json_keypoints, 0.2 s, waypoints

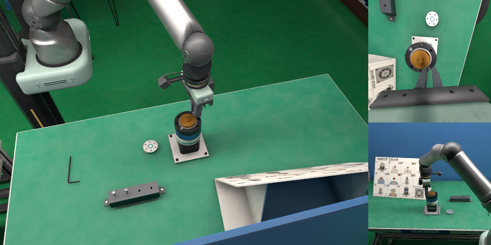R 444 -414 145, 0 0 -100, -16 99 0, 12. Camera 291 -962 827, 13 60 -79, 97 -23 -2
{"arm": {"points": [444.0, -415.0, 265.2, 447.1, -430.4, 145.2, 441.9, -398.4, 145.3]}}

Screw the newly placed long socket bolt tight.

{"arm": {"points": [442.7, -412.5, 265.2, 454.0, -429.7, 145.1, 431.9, -394.0, 145.3]}}
